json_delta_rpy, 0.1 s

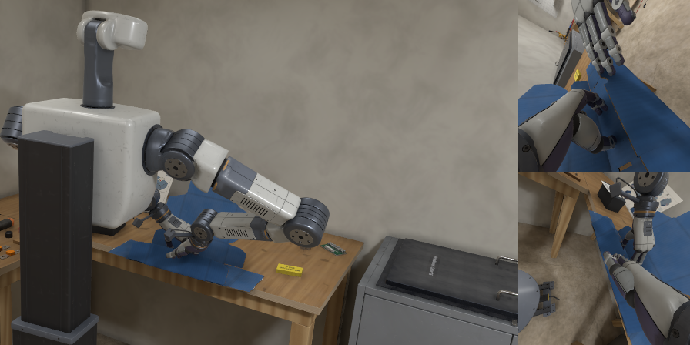R 295 -161 890, -2 -3 -100, 75 66 -4, 30, tips 56 104 74, 27 144 96, 4 153 102, -18 149 91, -40 123 85. L 476 -67 870, 31 -7 -95, 12 99 -3, 50, tips 15 -14 125, 24 -79 126, 6 -79 125, -10 -40 66, -22 -39 60. Base. Camera -1101 -704 1630, 94 24 -26, 27 -96 10

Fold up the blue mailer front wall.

{"right": {"position": {"x": -5.9, "y": -11.3, "z": 10.5}, "rotation": {"roll": -0.4, "pitch": -0.4, "yaw": 2.9}, "ring": {"ring_x": 1.6, "ring_y": -2.0, "ring_z": 3.8}}, "left": {"grip": 0.59}}
